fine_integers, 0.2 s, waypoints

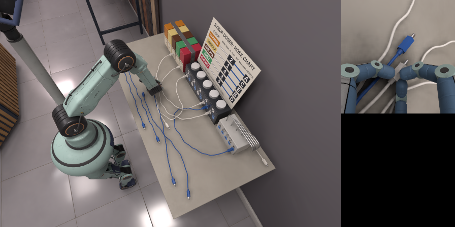R 478 249 12, 20 64 -75, 93 11 34, 11, tips 0 -14 131, 10 6 130, -10 12 131. Base. Camera 246 -564 1086, 20 45 -87, 91 -40 -1
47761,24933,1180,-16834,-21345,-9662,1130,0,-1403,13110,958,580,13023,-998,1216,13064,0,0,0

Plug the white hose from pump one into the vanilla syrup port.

47831,25069,684,-16750,-21287,-9702,0,0,-1146,13046,715,481,12950,-746,457,12880,-31,1,0
